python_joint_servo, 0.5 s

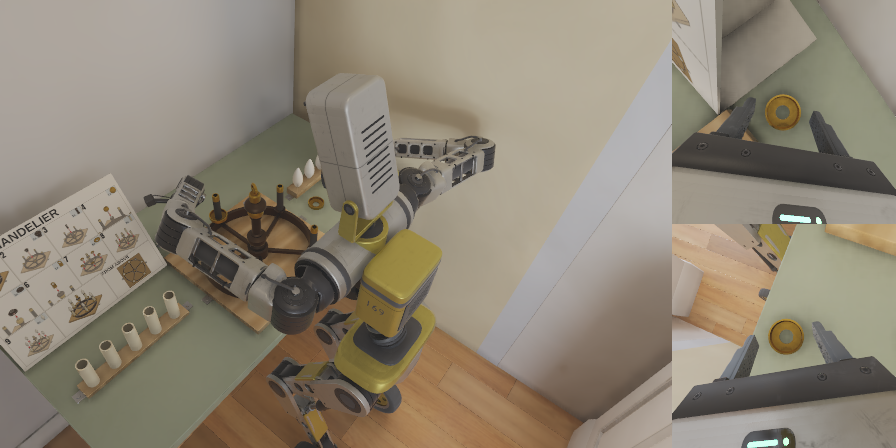R joints 105 106 -124 122 -77 85 -110, 201 -358 38, -27 39 -88, 82 57 0, 76. L joints 96 8 -126 62 -98 65 101, 615 137 37, 37 31 -88, 64 -77 0, 76. Torso joints 330. Base. Camera -284 627 1147, 36 -57 -74, -79 -61 8
right.servo_j([1.825, 1.851, -2.157, 2.136, -1.340, 1.476, -1.924])
right.gripper.move(0.076)
left.servo_j([1.681, 0.141, -2.202, 1.088, -1.707, 1.127, 1.757])
left.gripper.move(0.076)
torso.move(0.330)
base.move(0.000, 0.000, 0.000)

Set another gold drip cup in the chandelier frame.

right.servo_j([1.737, 1.809, -2.163, 2.105, -1.348, 1.381, -1.954])
left.servo_j([1.638, 0.125, -2.212, 1.050, -1.723, 1.102, 1.760])
